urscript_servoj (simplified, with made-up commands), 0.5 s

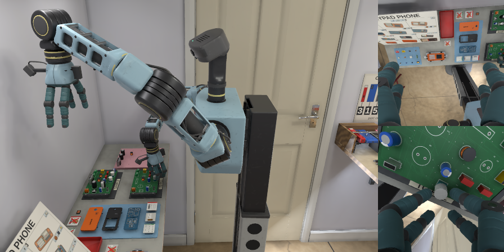R joints 76 51 -106 127 73 -81 135, 307 -170 37, -12 -9 -99, 56 -83 0, 23, tips 18 -20 131, 19 20 131, -19 18 131, -19 -18 131. L joints 153 33 -130 62 -47 115 -70, 454 296 534, 0 0 -100, 0 -100 0, 112, tips 19 66 131, 19 -66 131, -19 -66 131, -19 66 131. Torso joints 773. Base. Camera 103 998 813, 4 -91 -41, -100 -5 0
right: servoj([1.3338, 0.8910, -1.8445, 2.2129, 1.2714, -1.4138, 2.3484])
right: rq_move(202)
right: set_thumb([0.018, -0.020, 0.131])
right: set_index([0.019, 0.020, 0.131])
right: set_middle([-0.019, 0.018, 0.131])
right: set_ring([-0.019, -0.018, 0.131])
left: servoj([2.6790, 0.5788, -2.2700, 1.0797, -0.8127, 2.0138, -1.2228])
left: rq_move(0)
left: set_thumb([0.019, 0.066, 0.131])
left: set_index([0.019, -0.066, 0.131])
left: set_middle([-0.019, -0.066, 0.131])
left: set_ring([-0.019, 0.066, 0.131])
set_torso([0.773])
set_base([0.000, 0.000, 0.0000])

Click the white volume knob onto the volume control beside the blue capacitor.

right: servoj([1.3486, 0.8946, -1.8287, 2.2206, 1.2947, -1.4305, 2.3452])
right: rq_move(207)
right: set_thumb([0.018, -0.019, 0.131])
right: set_index([0.019, 0.019, 0.131])
right: set_ring([-0.019, -0.019, 0.131])
set_base([0.000, 0.000, 0.0001])
